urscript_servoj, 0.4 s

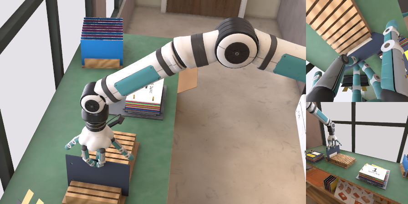R joints -7 66 60 0 54 -86, 746 85 156, 0 0 -100, -4 100 0, 0, tips 0 -8 146, 101 -33 139, 5 6 147, -6 6 147, -107 -35 135. Torso joints 841. Base. Camera 462 919 1076, 11 -78 -61, -98 -19 6
servoj([-0.1201, 1.1559, 1.0404, 0.0049, 0.9466, -1.4941])
rq_move(255)
set_thumb([0.000, -0.008, 0.146])
set_index([0.101, -0.033, 0.139])
set_middle([0.005, 0.006, 0.147])
set_ring([-0.006, 0.006, 0.147])
set_little([-0.107, -0.035, 0.135])
set_torso([0.841])
set_base([0.000, 0.000, 0.0000])

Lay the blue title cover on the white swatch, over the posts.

servoj([-0.1211, 1.0747, 1.0824, 0.0042, 0.9850, -1.4927])
rq_move(232)
set_thumb([0.000, 0.014, 0.130])
set_index([0.097, -0.031, 0.141])
set_middle([-0.009, -0.013, 0.130])
set_ring([0.009, -0.012, 0.131])
set_little([-0.099, -0.032, 0.140])
set_base([0.000, 0.000, 0.0001])
